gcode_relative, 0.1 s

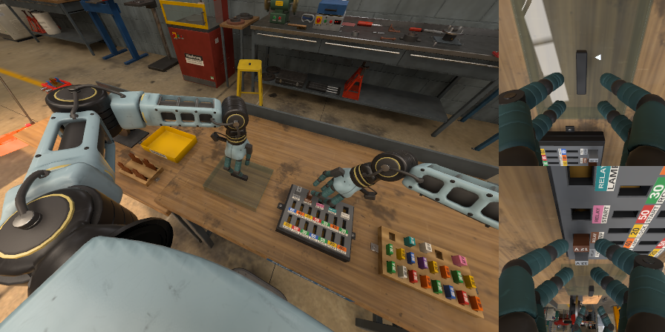R 472 -40 94, -3 45 -89, -100 -7 0, 27, tips 19 -22 131, 19 22 131, -19 18 130, -19 -18 130. L 424 242 112, 0 0 -100, 100 6 0, 38, tips 19 27 131, 19 -27 131, -19 -27 131, -19 27 131. Base. Camera 120 38 587, 54 29 -79, 47 -88 0

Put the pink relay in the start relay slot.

T1 G91 G1 X0.6 Y-24.3 Z0.1 A0.0 B0.0 C0.0 S27.6
T1 M100 (middle) 0.0 1.4 0.1
T1 M100 (ring) 0.0 -1.1 0.5
T2 G91 G1 X-0.2 Y-0.5 Z0.2 A0.0 B0.0 C0.0 S37.9
